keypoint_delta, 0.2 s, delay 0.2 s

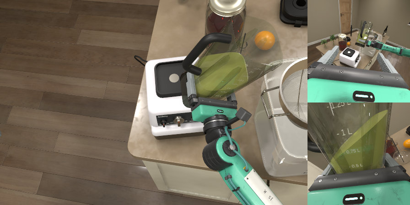R 59 803 432, -7 2 100, 87 49 5, 106. L -402 574 270, 89 21 40, 40 5 -91, 110. Camera 1146, -10 90 42, 99 11 0

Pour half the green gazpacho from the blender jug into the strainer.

R536487465534485500465508498 L499500499501500501501500500
